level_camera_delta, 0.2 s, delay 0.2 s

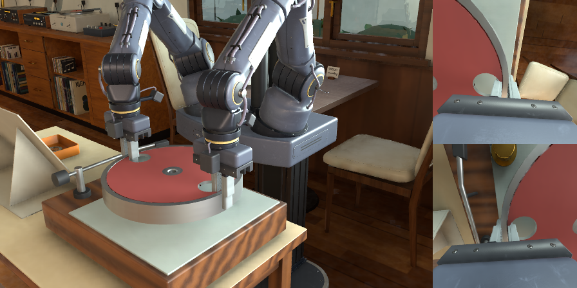R -212 439 981, 0 100 0, 74 0 -67, 11. L 2 439 790, 0 100 0, 74 0 -67, 11. Base. Camera 593, -1 37 93, 100 3 0

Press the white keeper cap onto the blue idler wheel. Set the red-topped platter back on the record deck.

R500507500500500501489 L500508500500500499489 B500500500
